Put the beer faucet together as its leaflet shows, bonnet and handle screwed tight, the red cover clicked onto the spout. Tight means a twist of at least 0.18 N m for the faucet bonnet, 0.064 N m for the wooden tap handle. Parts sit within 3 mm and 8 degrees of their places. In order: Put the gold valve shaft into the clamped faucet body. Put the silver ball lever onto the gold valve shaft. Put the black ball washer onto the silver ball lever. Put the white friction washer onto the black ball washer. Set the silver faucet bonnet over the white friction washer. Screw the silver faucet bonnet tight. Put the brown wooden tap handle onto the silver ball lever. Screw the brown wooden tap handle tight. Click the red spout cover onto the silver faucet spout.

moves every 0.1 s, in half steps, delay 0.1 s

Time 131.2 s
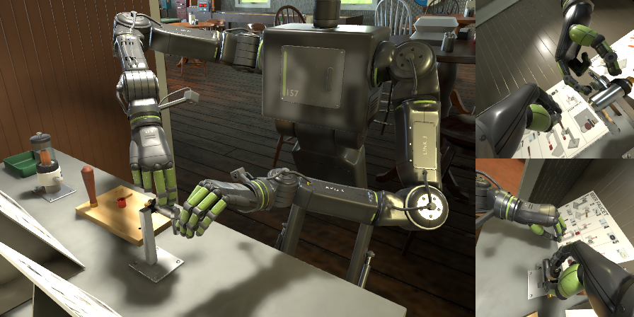C525 R461595415500600500537500407038t515520624i524573626m506573625r490540566l479539559e432527507 L473597389432550447540586531000t515459624i521449625m504450625r488449622l472447609e593608418

R499500502500430500500
R500498500500418500500
R498498499500406500500
R499498497500396500500e535522409
R499498497500388500500
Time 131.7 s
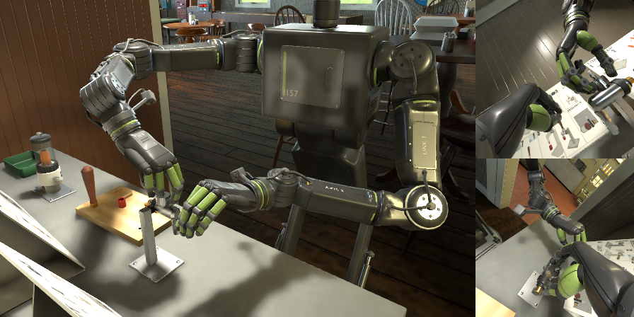C525 R460595414500600500591500458038t515520624i524573626m506573625r490540566l479539559e432543498 L473597389432550447540586531000t515459624i521449625m504450625r488449622l472447609e593608418

R502496497500398500500
R503498499502418501500t500504500i500495500m500496500e554498416
R502498501501450503500t500505500i500494500m500495500
R502496501501482503500t500505500i500493500m500495500
Rt500504500m500495500
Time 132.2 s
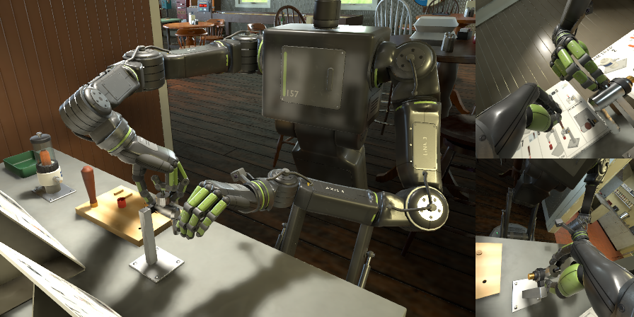C525 R460595413501600500596499529030t515524624i524569626m506570626r490540566l479539559e444544476 L474597389432550447540586531000t515459624i521449625m504450625r488449622l472447609e593608418

Rt500504500i500499500m500494500
Rt500504500i499500499m500500499
Rt500505500m500500499
Rt500502499i499496499m500496498
Rt501512496i499489498m500489497r500500498l500500499
Rt502521493i498485496m499485495r500500497l500500497
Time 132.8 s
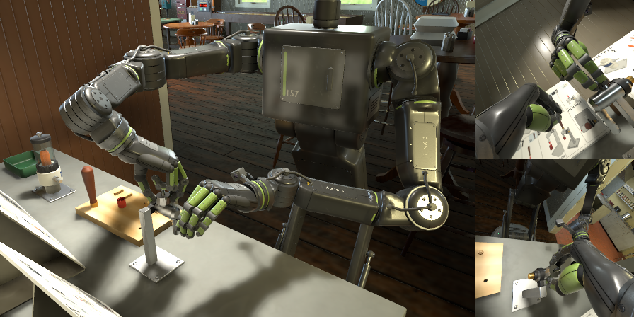C525 R459595413501600500596499529024t515529625i524568626m506569626r490540566l479539559e445544476 L474597389432550447540586531000t515459624i521449625m504450625r488449622l472447609e593608418

R501498503499502502500t502525490i498484495m499484494r500500497
R499498502499522502500t503528489i498484495m499483494r500500497l501500497
R498498503500548500500t503529488i498483495m500483493r500500497
R500498504500574500500r500500497l501501498e455498566
R501500506499594502500r500500497l500500498
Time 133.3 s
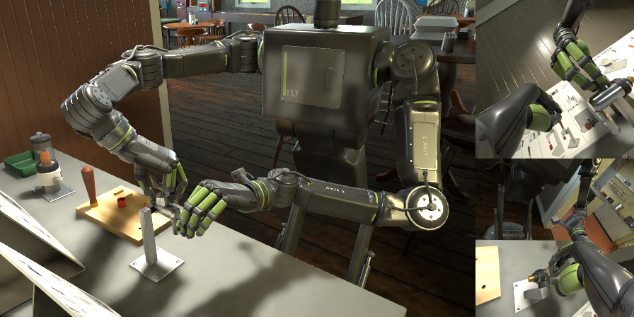C525 R460595414500600500599500512020t515531624i525565625m506566626r490540561l479539555e441545480 L474597389432550447540586531000t515459624i521449625m504450625r488449622l472447609e593608418

R503500507499604502500e453488596
R504500505500604500500t504529488r500501497l500500498
R504498505500594500500e478464566
R505498503499584502500
R505500503499578502500t505530488r499501499l500501499e496450533
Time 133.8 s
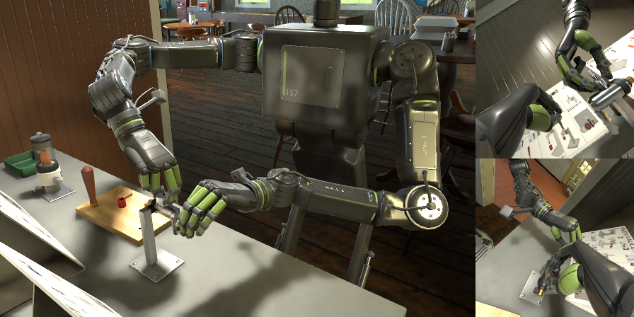C525 R460595414500600501571500430020t514530624i525565626m507567625r490541557l479540552e431539502 L473597389432550447540586531000t515459624i521449625m504450625r488449622l472447609e593608418

R507498504498572499500
R507498504498566499500
R507500504500564500500t506530487r500502499l500501499e505482496
R508500502502568501500e504492490
R508498502502572501500e507494476
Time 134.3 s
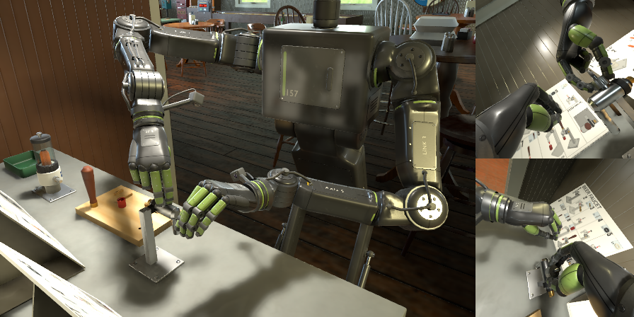C525 R461595414500600500513500401020t514530624i525564626m507566625r490542556l478541551e431529508 L473597389432550447540586531000t515459624i521449625m504450625r488449622l472447609e593608418

R509498501499576502500e511494462
R510498499499586502500e518494443
R508498498500598500500e530490425
R509498496500604500500
R508498495499604502500e547496409
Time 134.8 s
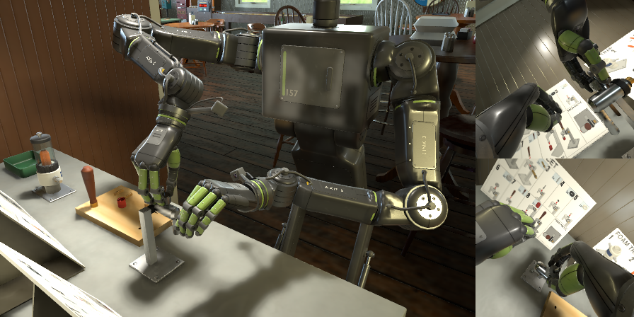C525 R461595414501600500441500420020t514530624i525564626m507567626r490543556l478542551e435527496 L473597389432551447540586530000t515459624i521449625m504450625r488449622l472447609e593608418

R507498497501590503500t509530487i496485494e546496421
R506498499502570501500
R504498500502542501500
Rt507529488i498488496m498480492
R504498512503504499500t498520492i498490497m498477490
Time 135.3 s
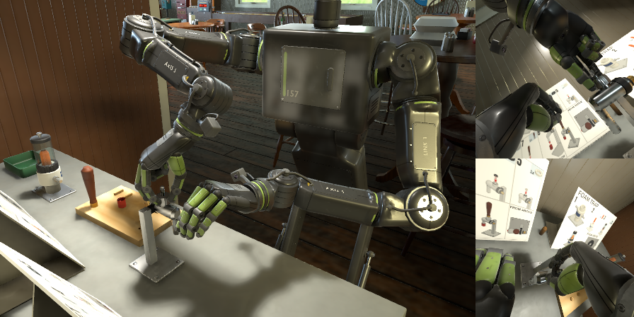C525 R462595412500600499402499478010t522538621i523559623m507568626r490543556l478542551e444527479 L474598388432551447540586531000t515459624i521449625m504450625r488449622l472447609e593608418

Rt494508497i499491497m498482492
Rt495508497m499482493
R510498513t494501500i499496498m499488495r500499502l500499501
Rt491484505i500506501m500498498r500498506l501498505
Rt489471507i501514501m499507499
